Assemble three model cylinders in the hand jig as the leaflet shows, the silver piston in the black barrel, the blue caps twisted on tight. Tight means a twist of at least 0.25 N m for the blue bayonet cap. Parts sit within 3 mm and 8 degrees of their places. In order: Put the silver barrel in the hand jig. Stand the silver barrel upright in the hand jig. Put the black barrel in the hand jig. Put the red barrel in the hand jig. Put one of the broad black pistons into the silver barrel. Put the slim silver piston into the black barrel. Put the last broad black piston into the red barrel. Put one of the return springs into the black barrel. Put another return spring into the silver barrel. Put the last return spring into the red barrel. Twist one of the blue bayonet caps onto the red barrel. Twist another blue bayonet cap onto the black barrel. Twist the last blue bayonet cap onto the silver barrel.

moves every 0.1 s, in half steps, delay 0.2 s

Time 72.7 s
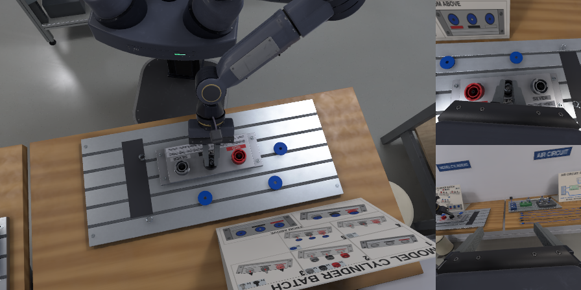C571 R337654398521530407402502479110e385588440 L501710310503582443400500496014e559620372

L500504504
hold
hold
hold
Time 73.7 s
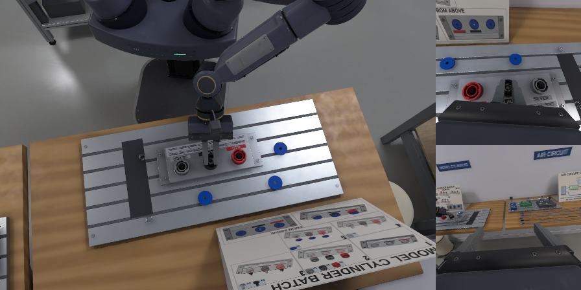C571 R337654398521530407402502479110e385588440 L501711310503576435400500496014e560622371

hold
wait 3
L494482503500502500500
L480470504500504500500
L453472508498510500500e483494491
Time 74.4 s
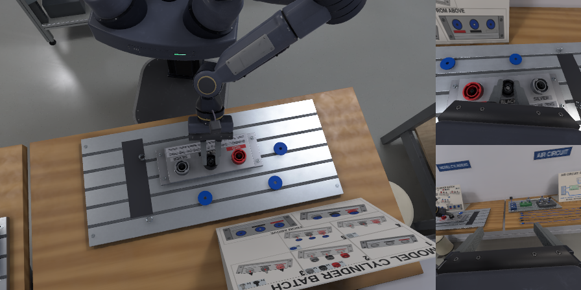C571 R337654398521530407402502479110e385588440 L501711310503577436400500496023e560622371

L425488511496518500504e473512472
L403498514496522500500e460520457
L391504515496524500506e450524450
L389504516496526500500e446526451
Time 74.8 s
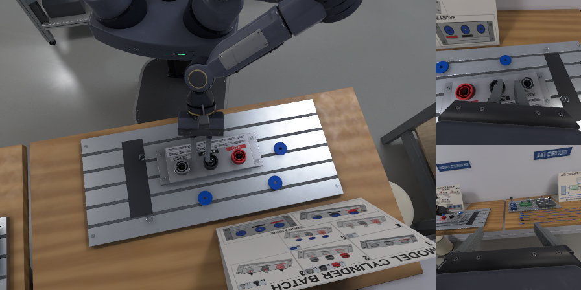C571 R337654398521530407402502479110e385588440 L492707311498576435400500503023e556621369

L391506515496526500504e442528453
L399504513496524502500
L411504514498520502500
L431502510498516502500
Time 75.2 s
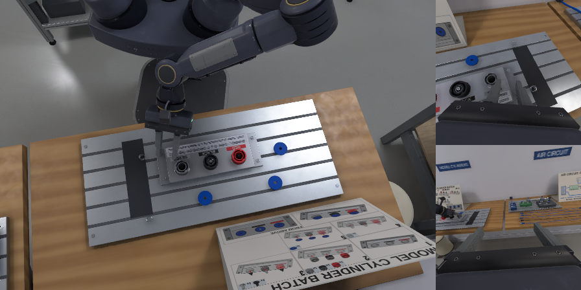C571 R337654398521530407402502479110e385588440 L469708314486574434402501521032e545626359

L451502508498512500500
L474500506
hold
hold
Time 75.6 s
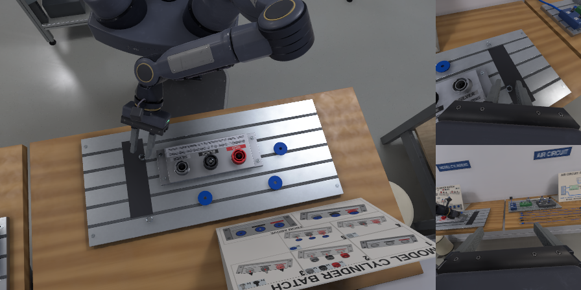C571 R337654398521530407402502479110e385588440 L454709316479573435405500532032e535629354

hold
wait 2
L504498500
hold
hold
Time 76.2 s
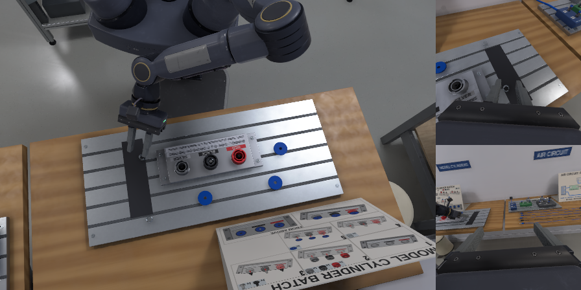C571 R337654398521530407402502479110e385588440 L452709316478573435406500533032e534629354

hold
L502514496500504500500
L501528492500506502500
L503536492500506502500
L504534496
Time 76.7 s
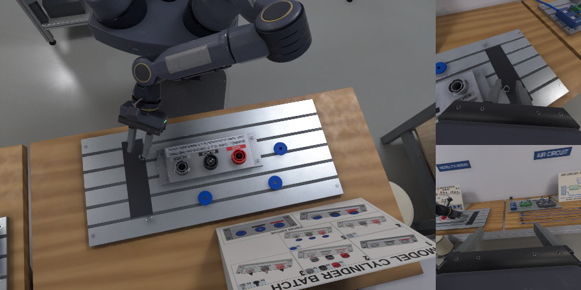C571 R337654398521530407402502479110e385588440 L452709316477573435406500533032e535630353

L502526500
L502516502498500500469
L502506502498496500500
L502502502500494500500
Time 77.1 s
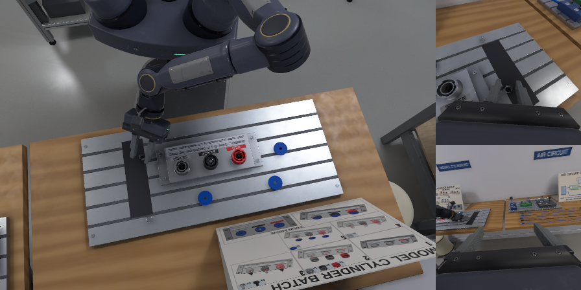C571 R337654398521530407402502479110e385588440 L452717314475573436407500537032e535635351

hold
L502498502500498500500
hold
hold
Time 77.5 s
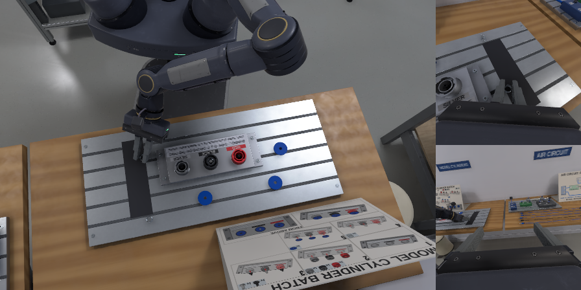C571 R337654398521530407402502479110e385588440 L452718314476573435406500534015e534636350

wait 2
L502480502
L504460502e509476513
L520444496500496500500e524462524
L543442490500492500500e537456533
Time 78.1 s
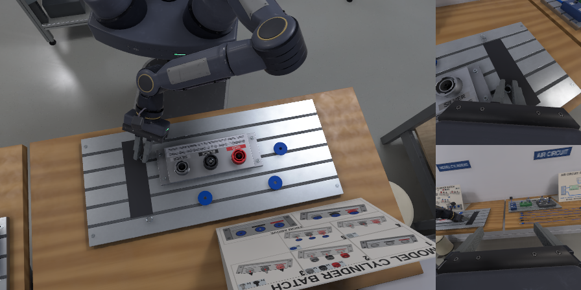C571 R337654398521530407402502479110e385588440 L453718314477573435406500534015e534635351

L575458481500490500500e554460540
L596480476500486500500e564474541
L598496475500484500500
L588500478500486500500
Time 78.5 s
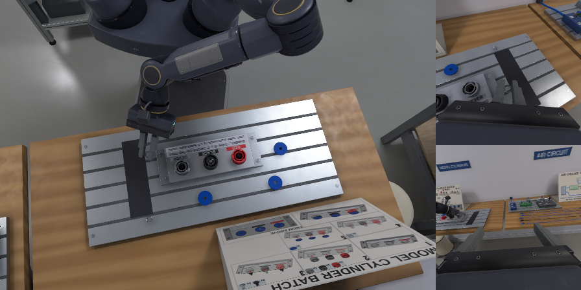C571 R337654398521530407402502479110e385588440 L458707313479573434405500530015e542627357

L565506484500490500500
L543510490500494500500
L522506496
hold
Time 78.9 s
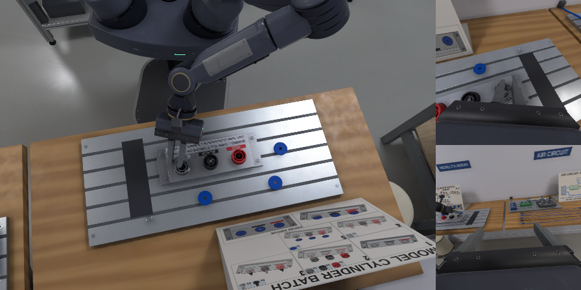C571 R337654398521530407402502479110e385588440 L479706307486573433402500520015e552624364

L500498502
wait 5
L500498504
hold
L500498502
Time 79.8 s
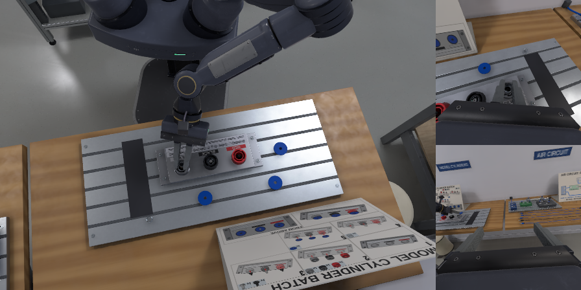C571 R337654398521530407402502479110e385588440 L481707306487573433402500519015e554624365

hold
L500504502
L500510504
L500514504
L502512502
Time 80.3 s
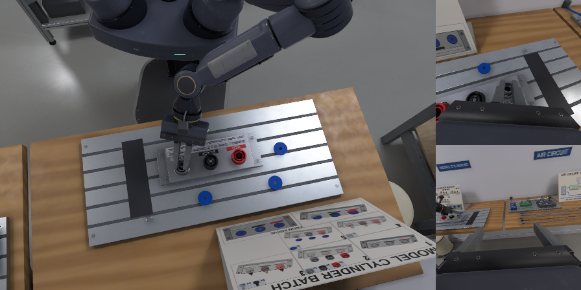C571 R337654398521530407402502479110e385588440 L481707307487573433402500519015e553625365

L502510502
L502510502
L502512502
hold
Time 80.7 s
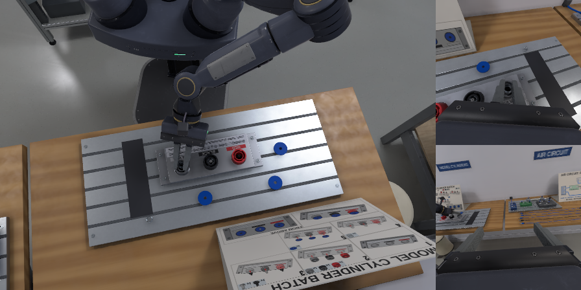C571 R337654398521530407402502479110e385588440 L481709307487572432402500519015e553626363

hold
L502502502
L502494502
L502486502
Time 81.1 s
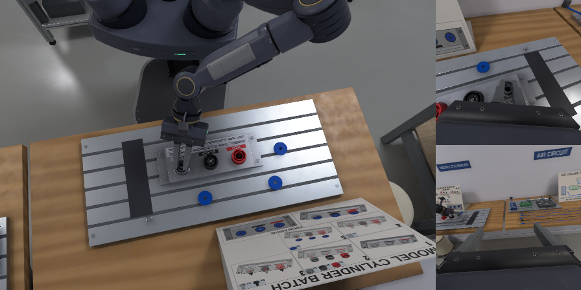C571 R337654398521530407402502479110e385588440 L481710307487572432402500519015e553627363

L502482502
L502488502
hold
hold
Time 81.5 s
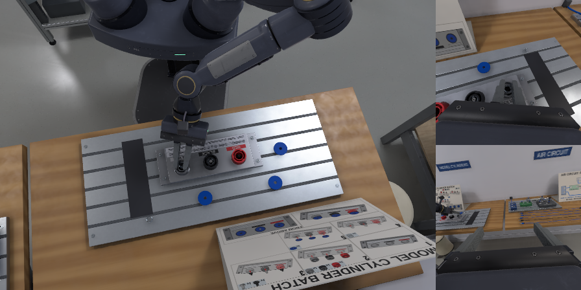C571 R337654398521530407402502479110e385588440 L481708307487573433402500519015e553624365

hold
L502506500
L500514500
L500516500
L500512502
